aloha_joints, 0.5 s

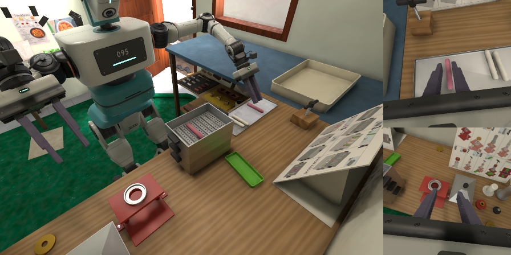R joints 63 72 -22 131 -100 98 42, 449 -316 271, 66 7 -74, 10 -99 0, 52. L joints 71 90 -81 113 -111 45 28, 515 443 62, 64 -4 -77, -6 -100 0, 25. Torso joints 265. Base. Camera 858 -307 600, -54 49 -68, 69 72 -3
[1.248, 1.572, -1.407, 1.967, -1.932, 0.781, 0.481, 0.19, 1.099, 1.260, -0.387, 2.283, -1.742, 1.706, 0.739, 0.40, 0.265, 0.000, 0.000, 0.000]

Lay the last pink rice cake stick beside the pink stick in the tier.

[1.213, 1.564, -1.430, 1.961, -1.981, 0.733, 0.514, 0.19, 1.099, 1.260, -0.387, 2.283, -1.742, 1.707, 0.739, 0.40, 0.265, 0.000, 0.000, 0.000]
